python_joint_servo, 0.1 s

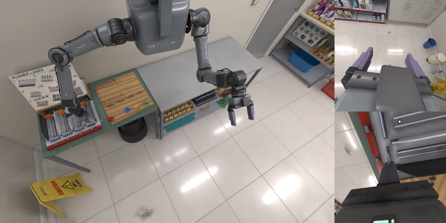R joints -23 78 -38 72 -28 6 -22, 141 -662 957, 0 1 -100, -99 -15 0, 3. L joints 33 2 -9 105 19 -86 -10, 675 219 1427, 78 0 -62, 0 -100 0, 94. Torso joints 738. Base. Camera 853 -270 2075, -46 20 -87, 33 94 4
right.servo_j([-0.405, 1.366, -0.670, 1.255, -0.486, 0.097, -0.381])
right.gripper.move(0.003)
left.servo_j([0.576, 0.030, -0.158, 1.836, 0.337, -1.508, -0.178])
left.gripper.move(0.094)
torso.move(0.738)
base.move(0.000, 0.000, 0.000)

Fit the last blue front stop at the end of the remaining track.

right.servo_j([-0.317, 1.265, -0.686, 1.137, -0.529, 0.077, -0.474])
right.gripper.move(0.000)
